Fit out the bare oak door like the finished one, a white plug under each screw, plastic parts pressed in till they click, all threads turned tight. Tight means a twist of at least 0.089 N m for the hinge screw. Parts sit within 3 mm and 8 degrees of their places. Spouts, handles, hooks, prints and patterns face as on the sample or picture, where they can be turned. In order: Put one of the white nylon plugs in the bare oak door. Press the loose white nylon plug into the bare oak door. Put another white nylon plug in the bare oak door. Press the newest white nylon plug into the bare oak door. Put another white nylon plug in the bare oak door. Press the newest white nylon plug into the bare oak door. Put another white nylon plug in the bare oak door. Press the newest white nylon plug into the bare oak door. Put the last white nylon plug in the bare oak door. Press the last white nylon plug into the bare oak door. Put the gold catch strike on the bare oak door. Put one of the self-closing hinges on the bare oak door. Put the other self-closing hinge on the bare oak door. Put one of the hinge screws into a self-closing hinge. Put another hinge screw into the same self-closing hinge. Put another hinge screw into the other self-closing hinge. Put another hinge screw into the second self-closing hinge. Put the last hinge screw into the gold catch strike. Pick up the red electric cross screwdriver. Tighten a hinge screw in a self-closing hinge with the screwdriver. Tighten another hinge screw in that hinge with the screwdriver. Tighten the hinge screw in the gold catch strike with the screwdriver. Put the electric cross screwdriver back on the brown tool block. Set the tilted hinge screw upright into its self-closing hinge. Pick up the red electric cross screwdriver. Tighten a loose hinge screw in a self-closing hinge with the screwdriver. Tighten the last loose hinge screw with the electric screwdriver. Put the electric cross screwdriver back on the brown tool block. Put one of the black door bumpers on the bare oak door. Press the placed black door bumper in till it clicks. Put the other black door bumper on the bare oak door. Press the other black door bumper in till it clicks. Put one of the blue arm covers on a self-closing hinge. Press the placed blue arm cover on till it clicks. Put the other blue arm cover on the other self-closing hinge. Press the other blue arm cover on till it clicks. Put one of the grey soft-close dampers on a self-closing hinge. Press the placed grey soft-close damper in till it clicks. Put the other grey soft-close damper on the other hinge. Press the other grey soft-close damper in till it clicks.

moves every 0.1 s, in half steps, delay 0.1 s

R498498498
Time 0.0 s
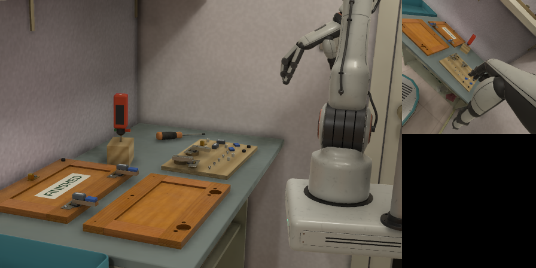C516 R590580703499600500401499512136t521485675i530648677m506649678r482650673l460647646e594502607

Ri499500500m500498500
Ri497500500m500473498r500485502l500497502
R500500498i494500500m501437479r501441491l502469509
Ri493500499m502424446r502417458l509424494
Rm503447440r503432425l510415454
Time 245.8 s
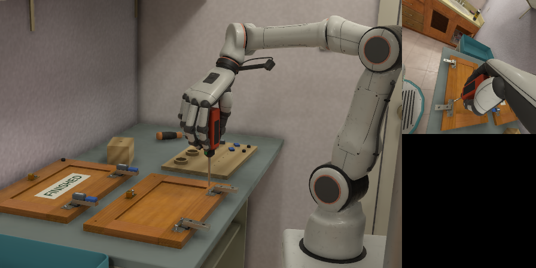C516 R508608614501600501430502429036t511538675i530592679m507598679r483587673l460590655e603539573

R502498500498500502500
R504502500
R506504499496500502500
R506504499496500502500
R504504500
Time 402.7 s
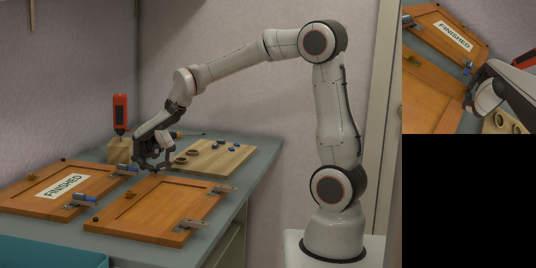C516 R469643653515599494407516533000t525551655i526579657m509562597r486558586l470557578e572539597

R497500492
R500500498
hold
R502500500
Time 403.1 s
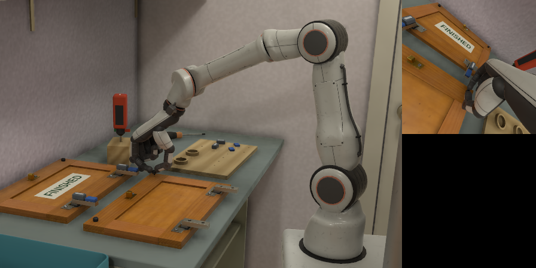C516 R469644651515599494407516533000t525551655i526579657m509562597r486558587l470557578e573538597

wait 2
R500500500
R500502500
R500504500
R502504500
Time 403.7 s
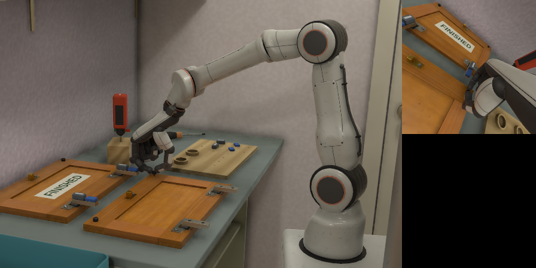C516 R468644651515599494407516533000t525551655i526579657m509562597r486558586l470557578e572539597

R502502500
hold
hold
R500502500
hold
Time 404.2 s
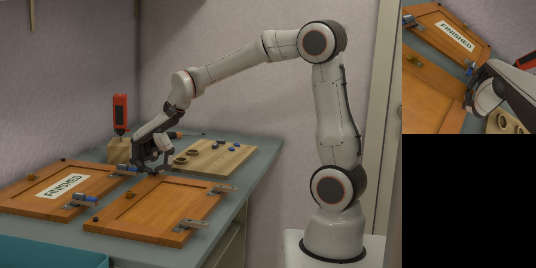C516 R468645651515599494407516533000t525551655i526579657m509562597r486558586l470557578e572539597

R502502498
hold
hold
Rt500503499i500499500
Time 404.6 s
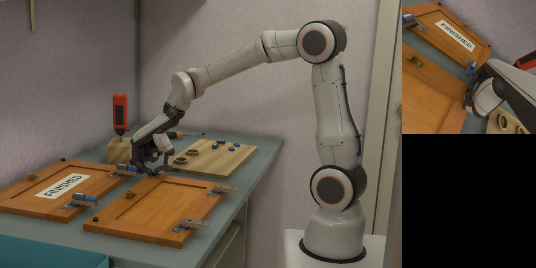C516 R468646651515599494407516533000t524551655i526579657m509562597r486558586l470557578e572539597

Rt500501500
Rt500499500i500501500
Rt500498500
Rt500497500i499502500
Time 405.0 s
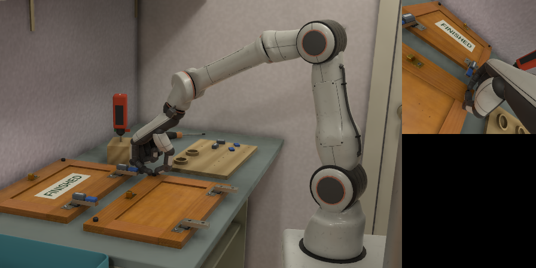C516 R468646651515599494407516533000t524551655i526579657m509562597r486558586l470557578e572539597

Rt500494500i499507500m500500503r500500502l500499502
Rt500497500i499507500m500499504r500500503
Rm500499505l500500502
Rm500500503r500500503l500500502
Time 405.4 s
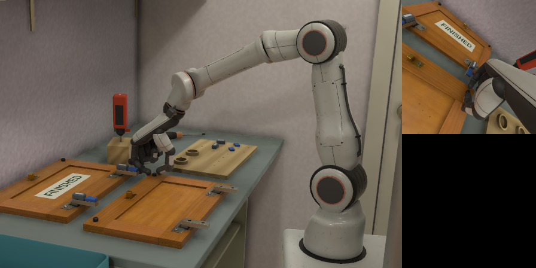C516 R468646651515599494407516533006t524546655i525585657m509561600r486558588l469556580e572539597

Rm500500503r500500503l500500502
Rm500501503r500500503l501500502
Rr500500503l501500502
hold
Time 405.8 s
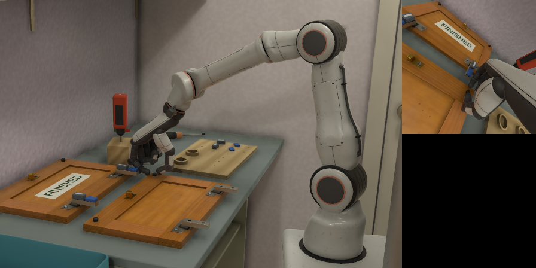C516 R468646651515599494407516533007t524546655i525587657m509561603r486558591l469556582e572539597

Rl500499502
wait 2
R500490500l501500500
R500484500
R500486502502502504500
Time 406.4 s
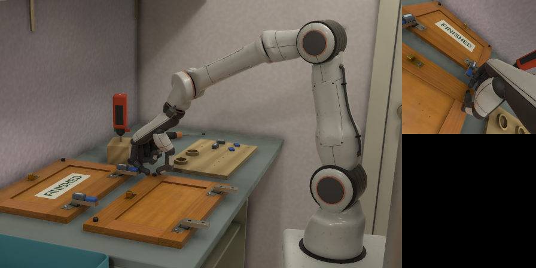C516 R468645651515599494407516533007t524546655i525587657m509562605r486558594l470556585e572539597

R498492502503500510500
R494496503505500516500
R492500503508500521500
R492500505510500525500
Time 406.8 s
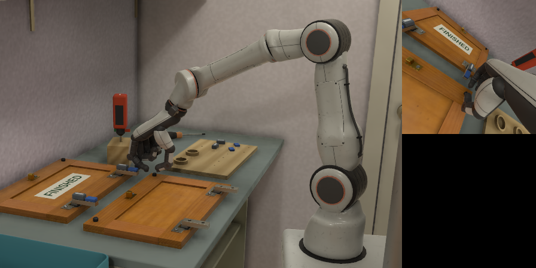C516 R467643651509600496406509534007t524546655i525587657m509562605r486558594l470556584e575538595

R492498505508500523500
R496500504506500518500
R498500502505500512500
R500504502
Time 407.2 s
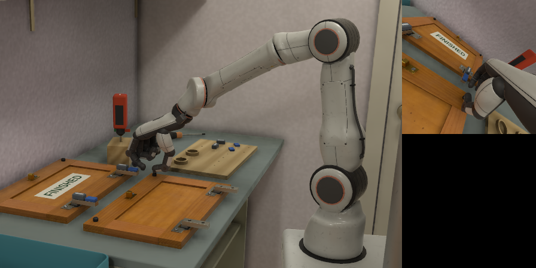C516 R464643652493600502406493533007t524546655i525587657m509562605r486558594l470556584e579537593

R500508500
R500512500
R500514498
R500518498
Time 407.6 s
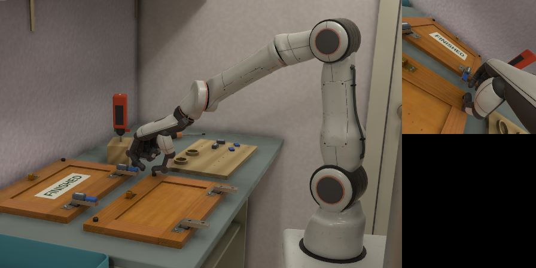C516 R464644653490599503406490533006t524547654i525587657m509562605r486558594l470556584e579537593

R500522498
R500526498t501499503
R498530498
hold
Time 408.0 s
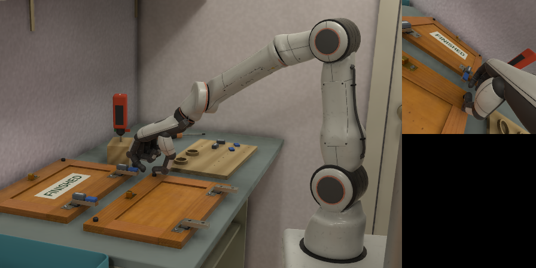C516 R464645653490599503406490533006t524548651i525587657m509562605r486558594l470556584e578537593

R498528498t501497505
Rt500497506
hold
R496526496t500493508i500502500
R496514496t500492509
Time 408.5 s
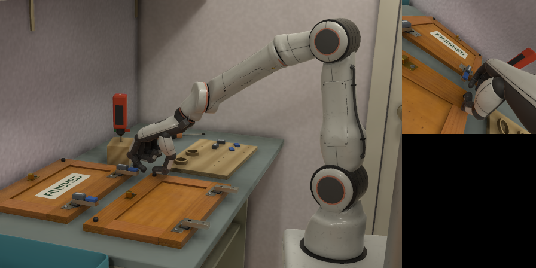C516 R465645653491600503406490533005t525548651i525587657m509562605r486558594l470556584e578537593

R496502496t500491509
R498498496t500490508
R500496496t499490506
R502490498t499491504
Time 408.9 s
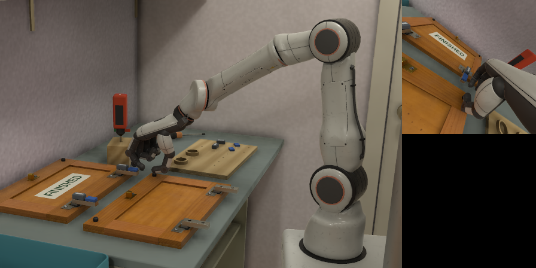C516 R464644653491600503406490533009t525546656i525589657m509562605r486558594l470556584e579537593

R506486503t499493502
R518488519500496502500t500497500
R529492536500494500500t500504496
R545498558500490498500t501506495
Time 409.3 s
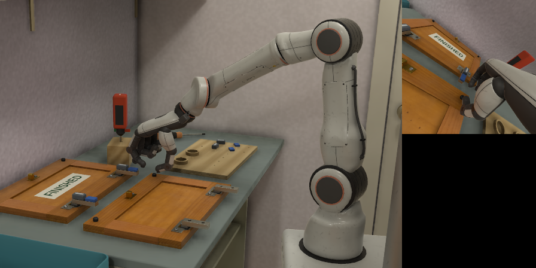C516 R465642654490599503406490532017t524537660i525589657m509562605r486558594l470556584e580537592

R558500573500488496500t500505496
R565498581500486496500
R567498585500484496500
R565500585500486496500
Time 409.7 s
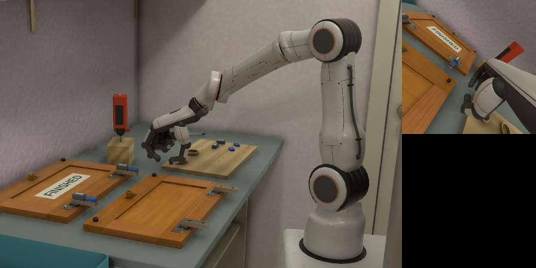C516 R475641667491600503404491525012t524543655i525589657m509562605r486558594l470556584e579538596

R565502583502486496500
R567502583502486496500
R567500585500486496500
R565500585500486496500
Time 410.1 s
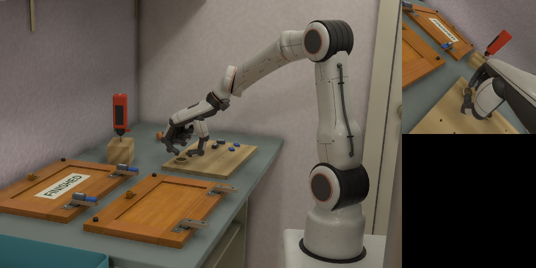C516 R491641687493600502401492513011t524543655i525589657m509562605r486558594l470556584e577539605

R565500583499484494500
R565500583499484494500
R565500583500486496500
R565500583500486496500
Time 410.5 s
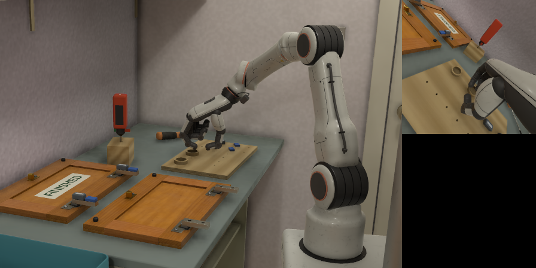C516 R505641706495600501400495501011t524543655i525589657m509562605r486558594l470556584e576544620

R567500583500486496500
R565500581500486496500
R565500583502486496500
R563500581502486496500
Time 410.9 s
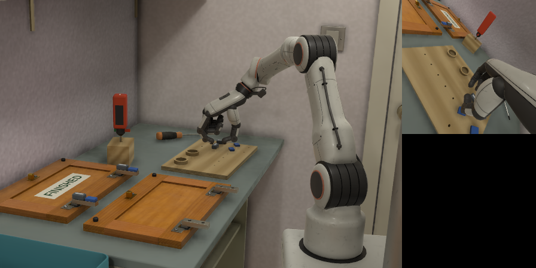C516 R519641724496600500401496490011t524543655i525589657m509562605r486558594l470556584e577552636

R561500577500486496500
R549500560500490496500
R536502543500494496500
R518508523502496498500
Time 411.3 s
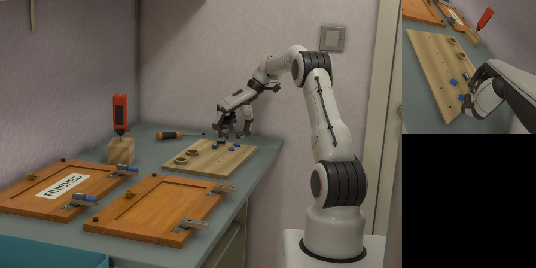C516 R532641741498600499402498480011t524543655i525589657m509562605r486558594l470556584e579565651

R507516509
R500512500
hold
hold
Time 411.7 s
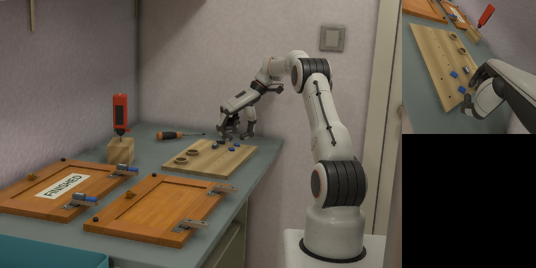C516 R535643744499600500402499478011t524543655i525589657m509562605r486558594l470556584e579569655

hold
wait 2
R498498498
R498498496
hold
